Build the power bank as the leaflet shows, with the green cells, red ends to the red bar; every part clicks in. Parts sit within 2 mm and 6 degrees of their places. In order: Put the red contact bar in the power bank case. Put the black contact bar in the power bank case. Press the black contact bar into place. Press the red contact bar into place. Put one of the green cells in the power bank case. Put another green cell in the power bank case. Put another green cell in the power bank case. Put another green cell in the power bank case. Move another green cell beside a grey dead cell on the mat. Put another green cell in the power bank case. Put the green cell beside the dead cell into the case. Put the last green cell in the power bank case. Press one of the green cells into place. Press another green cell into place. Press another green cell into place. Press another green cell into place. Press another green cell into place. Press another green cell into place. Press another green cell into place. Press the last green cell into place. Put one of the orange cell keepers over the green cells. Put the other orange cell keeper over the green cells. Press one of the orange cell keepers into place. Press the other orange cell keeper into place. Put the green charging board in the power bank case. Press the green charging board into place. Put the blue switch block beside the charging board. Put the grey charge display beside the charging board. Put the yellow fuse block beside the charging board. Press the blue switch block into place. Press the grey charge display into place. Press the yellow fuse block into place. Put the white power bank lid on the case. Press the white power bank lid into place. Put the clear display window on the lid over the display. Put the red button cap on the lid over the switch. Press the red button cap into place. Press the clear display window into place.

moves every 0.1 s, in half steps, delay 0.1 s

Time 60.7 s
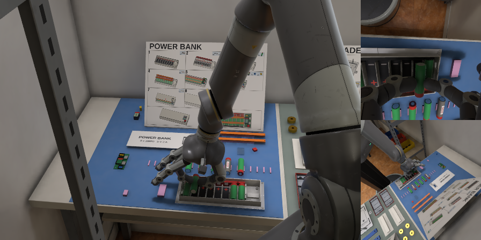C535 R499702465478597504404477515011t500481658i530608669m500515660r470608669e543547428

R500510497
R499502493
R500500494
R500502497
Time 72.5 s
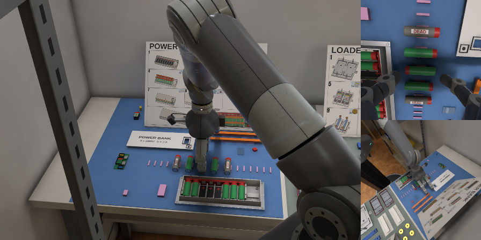C535 R506702494500600500515500599074t500450676i530625657m500547678r470624657e505564424

R500516500
R500508500
hold
hold
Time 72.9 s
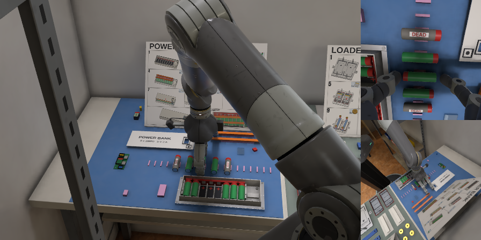C535 R506705494500600500515500599074t500450676i530625657m500547678r470624657e504566424

Rt500506500m500497500
hold
Rt500506500
Rt500506500m500497501
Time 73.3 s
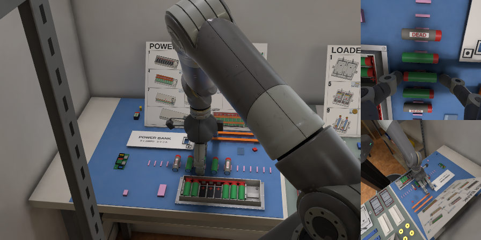C535 R506705494500600500515500599067t500455676i530625657m500545678r470624657e504566424

Rt500506500
Rm500497500
Rt500506500m500496500
Rt500506499m500495499
hold
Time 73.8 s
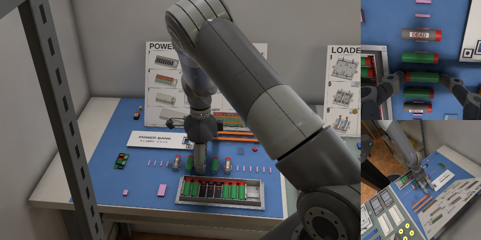C535 R506705494500600500515500599062t500459676i530625657m500544678r470624657e504566424

hold
R500488500
R497476500
R477468504
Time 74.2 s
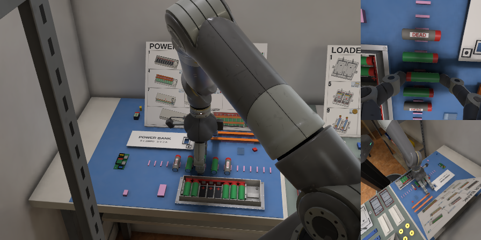C535 R505702494500600500515500599061t500460676i530625657m500544678r470624657e505564423

R452468509
R421478512
R399492514
R402502514
